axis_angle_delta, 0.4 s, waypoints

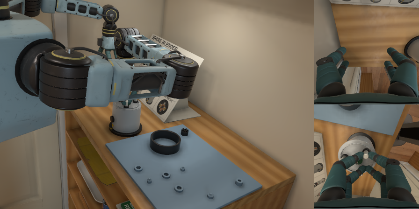R 444 -11 134, -1 0 -100, -100 8 1, 6, tips 19 -12 130, 19 10 131, -19 4 129, -19 -7 130. L 584 234 160, 0 0 -100, -31 -95 1, 91, tips 18 53 131, 19 -54 131, -19 -53 131, -19 53 131. Base. Camera -208 -672 577, 71 55 -44, 65 -75 10

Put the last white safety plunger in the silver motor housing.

right position: 0.1 0.0 -0.2; rotation: -0.65 -0.76 -0.01 0.5; gripper: 0.0; thumb: 0.0 1.1 -0.5; index: 0.0 -1.9 -0.9; middle: 0.0 -1.4 -0.7; ring: 0.0 1.3 -0.7
left position: 0.0 0.1 0.0; rotation: 0.48 -0.36 -0.80 0.3; gripper: 9.1; index: 0.0 0.0 0.0; middle: 0.0 0.0 0.0; ring: 0.0 0.0 0.0
base: 0.0 0.0 0.1
